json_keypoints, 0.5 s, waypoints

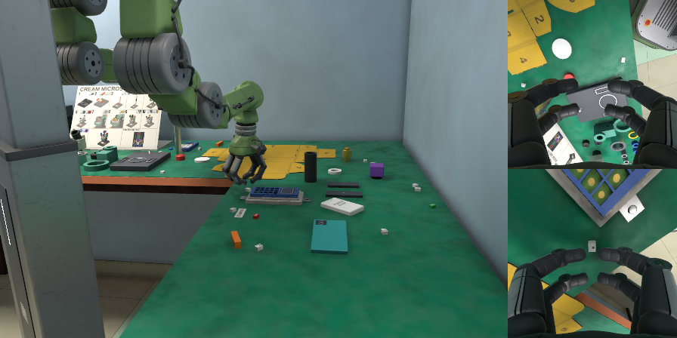R 448 47 22, 0 9 -100, -100 6 0, 13, tips 18 -15 131, 18 14 131, -18 14 130, -18 -14 130. L 449 432 200, 0 0 -100, -94 -35 0, 34, tips 18 25 130, 18 -25 131, -18 -25 130, -18 25 131. Base. Camera -290 -892 398, 61 74 -27, 77 -64 -3
{"right": {"points": [447.5, 35.8, 141.7, 464.1, 45.7, 22.2, 431.1, 47.7, 22.3], "thumb": [18.3, -14.6, 130.9], "index": [18.4, 14.5, 130.6], "middle": [-18.4, 13.9, 130.4], "ring": [-18.4, -13.7, 130.4]}, "left": {"points": [448.7, 432.4, 319.6, 423.5, 422.7, 199.6, 474.4, 441.5, 199.7], "thumb": [18.4, 25.3, 130.5], "index": [18.4, -24.9, 130.9], "middle": [-18.4, -25.0, 130.4], "ring": [-18.4, 24.8, 130.6]}, "base": [0.0, 0.0, 0.000]}

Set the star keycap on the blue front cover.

{"right": {"points": [446.4, 36.7, 125.7, 464.0, 45.9, 6.2, 430.8, 48.0, 6.1], "index": [18.4, 15.2, 130.7], "middle": [-18.4, 13.7, 130.7], "ring": [-18.4, -13.5, 130.7]}, "left": {"points": [448.7, 432.1, 319.7, 423.7, 422.5, 199.7, 474.3, 441.1, 199.7], "thumb": [18.4, 25.4, 130.5], "index": [18.4, -24.9, 131.0], "middle": [-18.4, -25.1, 130.4], "ring": [-18.4, 24.8, 130.5]}, "base": [0.1, 0.1, 0.000]}
